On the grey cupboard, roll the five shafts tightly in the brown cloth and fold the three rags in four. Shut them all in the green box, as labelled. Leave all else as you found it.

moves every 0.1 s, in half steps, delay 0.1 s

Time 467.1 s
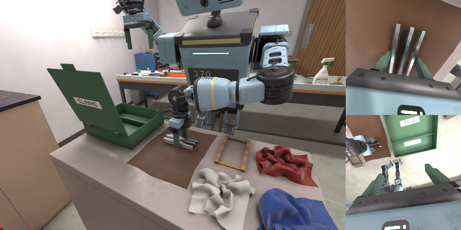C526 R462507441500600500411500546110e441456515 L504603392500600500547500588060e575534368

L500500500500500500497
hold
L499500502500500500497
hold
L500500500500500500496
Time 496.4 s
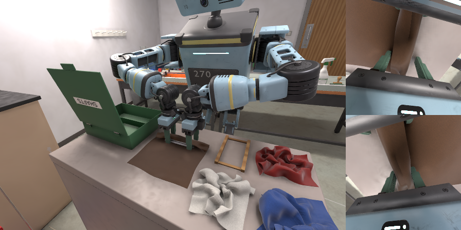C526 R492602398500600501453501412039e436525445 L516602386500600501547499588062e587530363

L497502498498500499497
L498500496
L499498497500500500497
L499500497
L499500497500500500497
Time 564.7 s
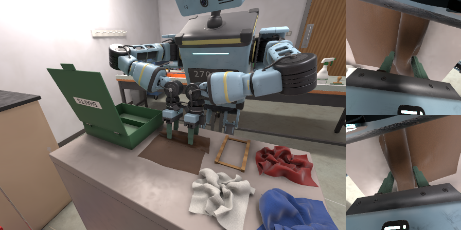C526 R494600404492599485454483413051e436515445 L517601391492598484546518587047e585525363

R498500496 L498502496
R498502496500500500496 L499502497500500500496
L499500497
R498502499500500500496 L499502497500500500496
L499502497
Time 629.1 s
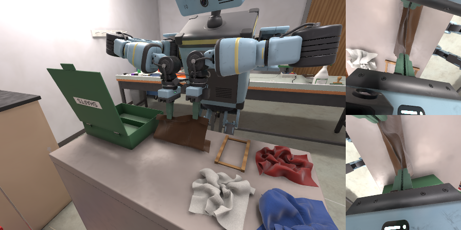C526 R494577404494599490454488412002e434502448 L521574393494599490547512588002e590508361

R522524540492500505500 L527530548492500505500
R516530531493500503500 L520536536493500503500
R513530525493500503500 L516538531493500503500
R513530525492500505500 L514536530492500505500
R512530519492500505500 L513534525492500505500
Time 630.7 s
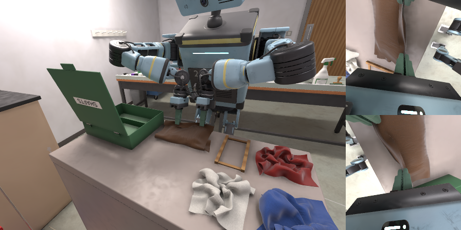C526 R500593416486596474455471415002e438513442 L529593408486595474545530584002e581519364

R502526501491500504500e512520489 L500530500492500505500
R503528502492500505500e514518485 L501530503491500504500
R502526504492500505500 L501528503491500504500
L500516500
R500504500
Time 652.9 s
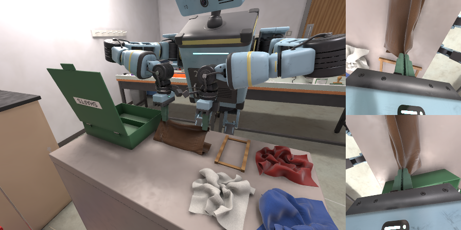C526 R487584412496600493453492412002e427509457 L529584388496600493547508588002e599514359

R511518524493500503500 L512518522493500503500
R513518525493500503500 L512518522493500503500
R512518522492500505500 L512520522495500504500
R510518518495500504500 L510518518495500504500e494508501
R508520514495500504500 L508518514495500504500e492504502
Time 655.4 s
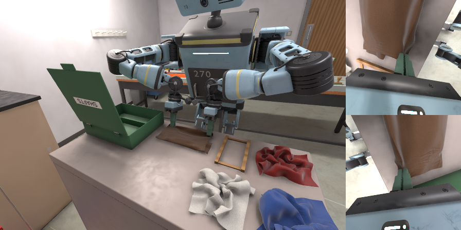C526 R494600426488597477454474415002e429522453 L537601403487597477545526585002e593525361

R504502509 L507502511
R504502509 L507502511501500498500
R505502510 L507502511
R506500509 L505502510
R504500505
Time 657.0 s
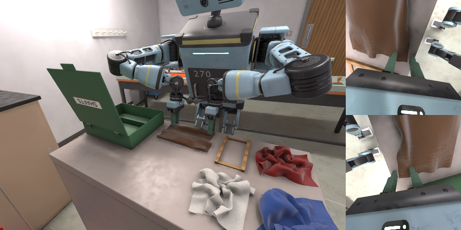C526 R497601431492599486454484413038e429522453 L540601409492599486546516587038e593527361

R502464504507500497505e497468501 L501464503505500496505e502470497
R502456501504500498500e497462501 L502458501504500498500e502466497
R499458497504500498518 L499458497504500498518
R487470473508500495500 L485470472508500495500
R471480444510500495522 L469480445510500495523
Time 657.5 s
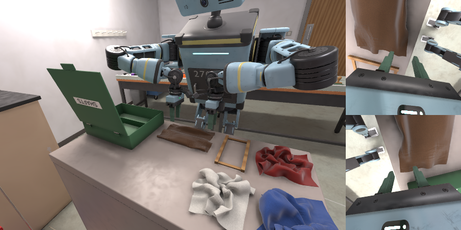C526 R497592432494599491453489412058e428515454 L540593409495599490547511588058e594520360

R466486431513500494500 L463486432513500494500
R464488430510500495512 L463488432511500493513
R468502442507500497500 L469500440507500497500
R475516453503500499508e505504492 L472514451503500499508e497502501
R477522457e506506490 L476524456500500500500
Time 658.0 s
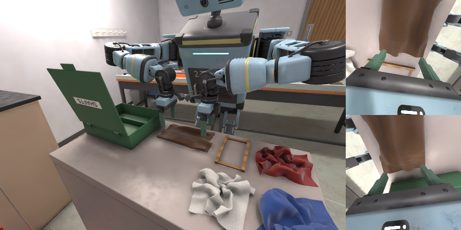C526 R488589414499600501453501412094e428513455 L531590391500600500547500588095e598518359

R481522459e506510490 L477522457
R489516476e500508496 L488514474
R495504492
L500500500
hold
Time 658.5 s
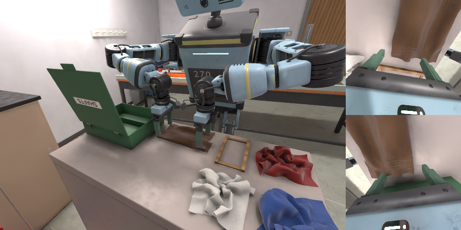C526 R485593407499600501453501412096e429514453 L527594384500600500547500588097e597520359

R500502500 L500502500
R502512501498500499500 L500512500
R502522504 L498522499
R502528504 L498526499
R501526503 L498526499500500500497
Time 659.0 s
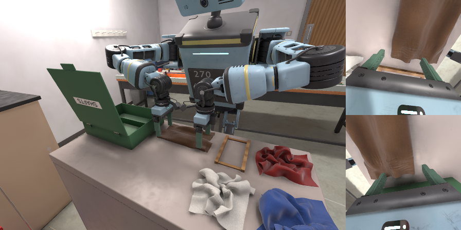C526 R485596408500600500453500412096e429517454 L527597384500600500547500588097e597522359

R502526504 L498526499
R502526504 L498526499
R502516501498500499500 L499516497
hold
hold
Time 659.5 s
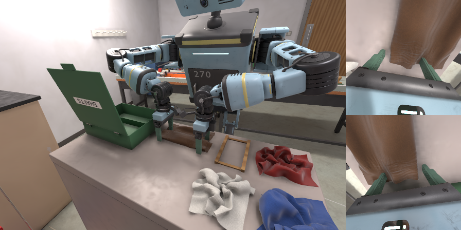C526 R485602408500600500453500412096e429520453 L527602384500600500547500588094e596525360

R500500500500500500487 L502500501500500500487
R498500499
hold
L499500502
R500500500500500500489 L499500502500500500486
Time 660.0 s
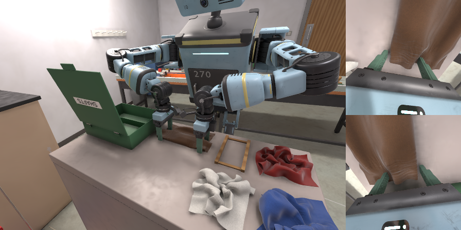C526 R485602408500600499453500412083e429520453 L527602384500600500547500588081e596525360

hold
L500500500500500500497
R498500499 L500500500500500500490
R498500499500500500490
R500500500500500500490 L500500500500500500503
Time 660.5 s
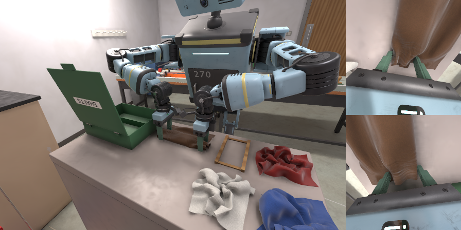C526 R485602408500600499453500412065e429520454 L527602384500600500547500588057e596525360

R501500498500500500503
hold
hold
R500500500500500500490 L500500500500500500490
R500500500500500500490 L500500500500500500490
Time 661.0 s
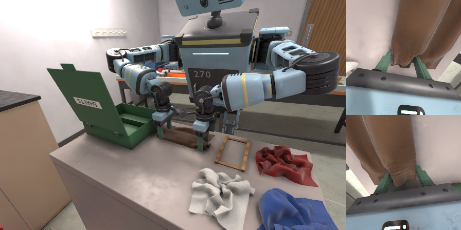C526 R485602408500600499453500412065e429520453 L527602384500600500547500588058e596525360

hold
R500500500500500500504 L500500500500500500504
hold
hold
R500500500500500500490 L500500500500500500490
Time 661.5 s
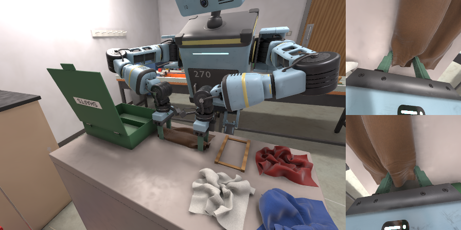C526 R485602408500600499453500412059e429520453 L527602384500600500547500588054e596525360

R500500500500500500490 L500500500500500500490
R500500500500500500490
R500500500500500500503 L500500500500500500504
hold
hold
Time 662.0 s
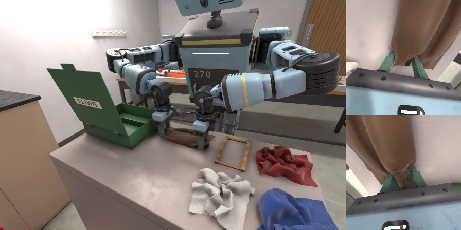C526 R485602408500600499453500412050e429520453 L527602384500600500547500588048e596525360

R500500500500500500490 L500500500499500502490
R500500500500500500490 L499500502500500500490
R500500500500500500490 L501500503500500500496
R500500500500500500504 L500500500500500500504
hold
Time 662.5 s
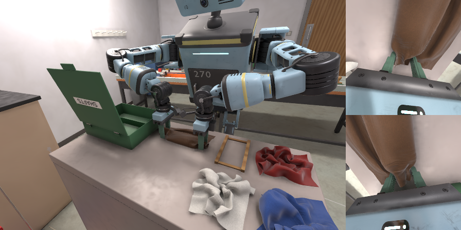C526 R485602408500600499453500412041e429520453 L527602384500600500547500588042e596525360

hold
R500500500500500500496 L500500500500500500490
L499500502500500500490
L499500502500500500490
L500500500500500500503
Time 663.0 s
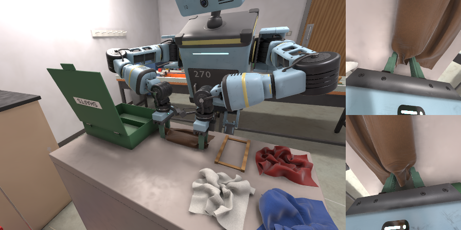C526 R485601408500600499453500412038e429520453 L527602384500600500547500588032e596525360

R501502498500500500492 L500500500500500500497
hold
hold
hold
R500500500500500500494 L500502500500500500490
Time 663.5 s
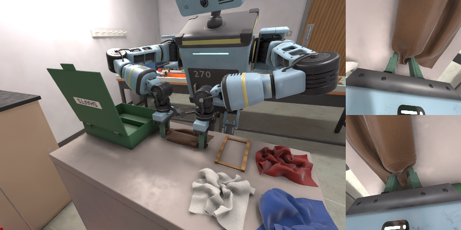C526 R485602408500600499453500412030e429520453 L527602384500600500547500588030e596525360

L500502500500500500490
R498500499500500500492 L500500500500500500496
hold
R500500500
hold
R500500500500500500493 L502502501500500500491
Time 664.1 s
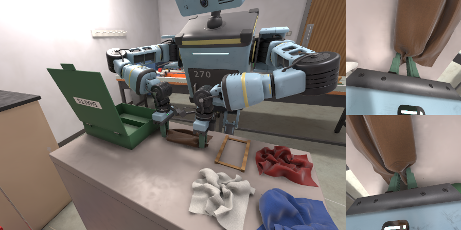C526 R485602408500600499453500412017e429520453 L527602384500600500547500588018e596525360

L502502501500500500491
L500502500
R501500498500500500495 L500502500500500500496
hold
hold
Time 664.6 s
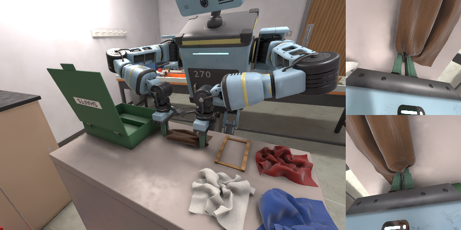C526 R485601408500600499453500412007e429520453 L527602385500600500547500588008e596525360

hold
hold
L500504500
hold
hold
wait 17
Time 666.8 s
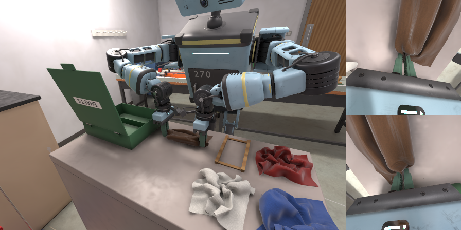C526 R485601408500600499453500412007e429520453 L527602385500600500547500588008e596525360

hold
hold
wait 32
R498498499 L500500500
R498494499 L500498500
R499492497 L501496498
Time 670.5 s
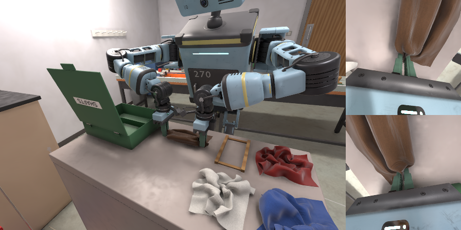C526 R485601408500600499453500412007e429519453 L527602385500600500547500588007e596525360

R501492498 L501492498
R500492500 L500492500498500499500
R498490499 L498492499
R498490499502502501500 L498492499
R498492499 L500490500e500488500
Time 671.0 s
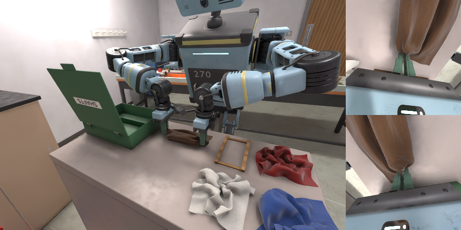C526 R485599407500600500453500412005e429518453 L527600385500600499547500588006e596524360

R501492498 L502490501e500488500
R500492500 L500492500
R500490500 L502492501500498500490
R500488500 L500488500
R500488500 L500488500
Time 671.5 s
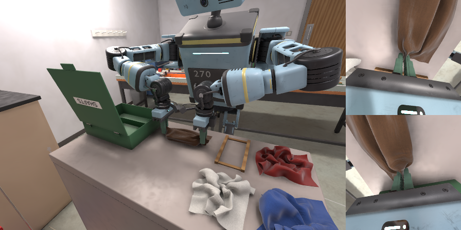C526 R485596407500600500452500412005e429517453 L527597385500600499546501589005e596521360

R500488500 L499488502
R500488500 L500488500
R499488502 L500488500
R500488500 L500488500
R500488500 L500488500
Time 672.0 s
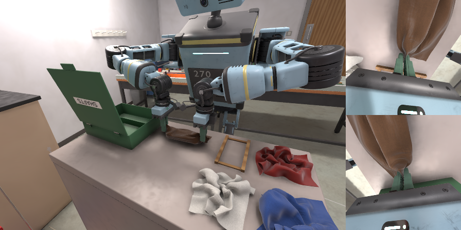C526 R485594407500600500453500412005e429516454 L527595385500600499546501589005e596520359

R500488500e500486500 L502488501
R500488500 L502486501
hold
R501498503500500500495
L500498500
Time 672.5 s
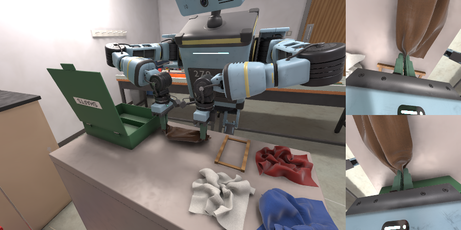C526 R485591407500600500452500412004e429513454 L527592385500600499546501589005e597519359

R500500500
hold
hold
hold
hold
hold
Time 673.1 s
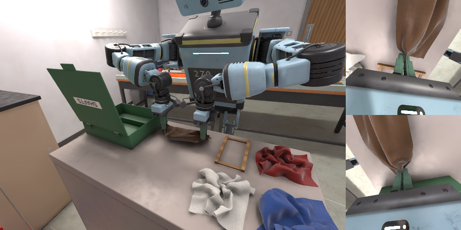C526 R485591407500600500452500412003e429513454 L527592385500600499546501589005e597519359

R500496500
R499492502
R499492502
R497492501 L500500500502502501500
R497490501
R499490502
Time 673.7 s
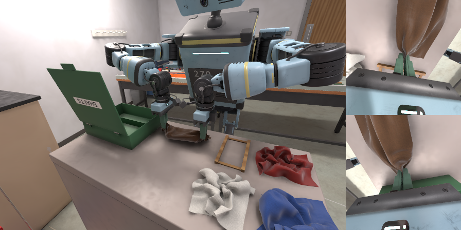C526 R485590407500600500452500412003e428513454 L527592385500600500547500588005e597519359

R499490502500498500500
R498490499
R498490499
R499492502 L500500500
hold
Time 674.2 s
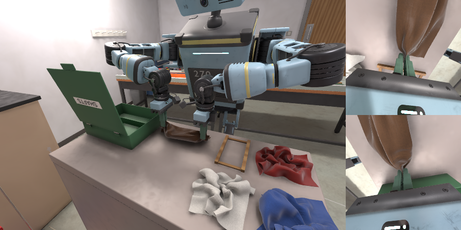C526 R485588407500600500453500412003e428512455 L527592385500600500547500588005e597519359

R500496500
hold
R500498500
hold
hold
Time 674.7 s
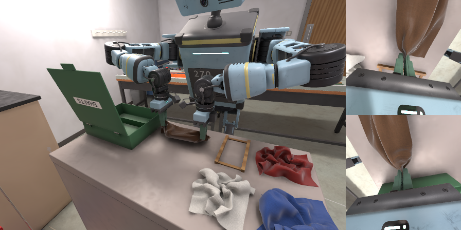C526 R484587407500600500453500412003e428511455 L527593385500600500547500588005e597519359

hold
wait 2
R498498496 L498498496
R495498490 L496498491
R494498487 L494500487
R493498489 L493500489
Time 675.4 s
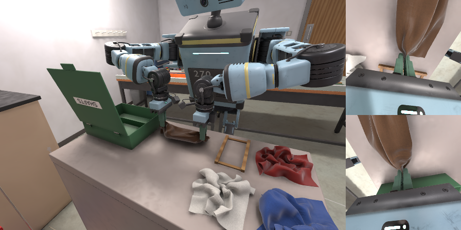C526 R484587406500600500453500412003e428512455 L526593383500600500547500588005e597520359

R493498489 L493498489
R493498489 L493498489
R493500489 L495500490
R493500489 L495500490
R496502491 L495502492
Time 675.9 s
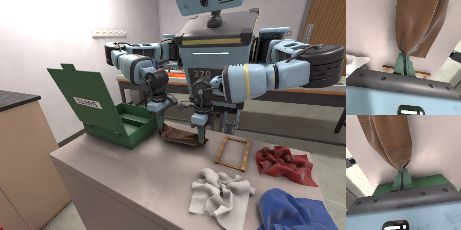C526 R482588402500600500453500412003e429512454 L524593380500600500547500588005e596520360

R498506496 L498504496
R500510500 L501506498
R500510500 L501506498
R500512500 L500506500
R500512500 L500504500
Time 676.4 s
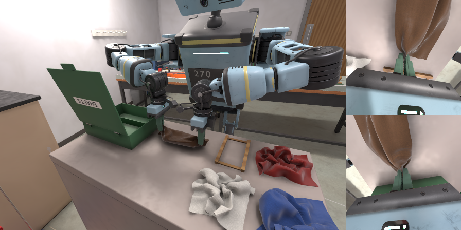C526 R482591402500600500453500412003e429514453 L524595379500600500547500588005e596521360

R501512498 L500506500
R499510497 L499506497
R498510496 L498506496
R495510492 L498506496
R496512491e503500495 L498506496
